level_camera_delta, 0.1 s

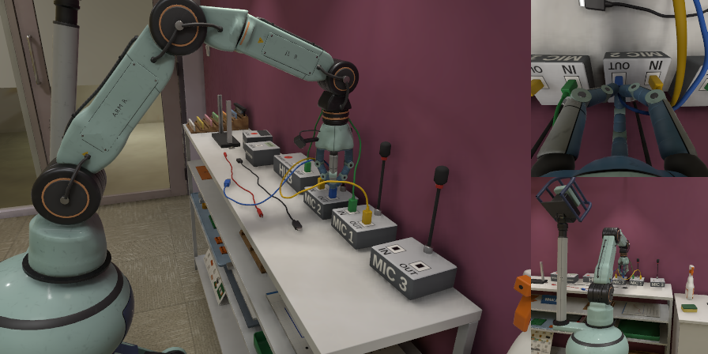R 166 334 861, 4 100 5, 20 -6 98, 2, tips 0 -10 146, 6 4 145, -8 6 147. Base. Camera 424, 0 35 94, 100 0 0

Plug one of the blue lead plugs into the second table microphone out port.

R501499500501500500528t500486501i516508502m487506500 B500500500
